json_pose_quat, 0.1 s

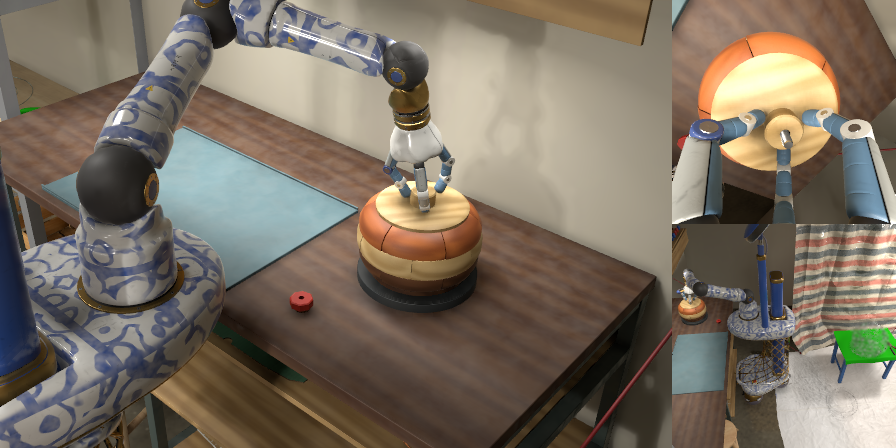R 545 -195 179, 20 -7 -98, 19 -98 11, 48, tips 0 -33 146, 28 16 146, -27 15 146. Base. Camera -484 -912 918, 63 56 -54, 67 -74 1
{"arm": {"position": [0.545, -0.195, 0.179], "rotation": [0.048, 0.989, 0.098, 0.097], "gripper": 0.048, "thumb": [0.000, -0.033, 0.146], "index": [0.028, 0.016, 0.146], "middle": [-0.027, 0.015, 0.146]}, "base": [0.000, 0.000, 0.000]}

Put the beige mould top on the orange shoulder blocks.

{"arm": {"position": [0.545, -0.195, 0.189]}}
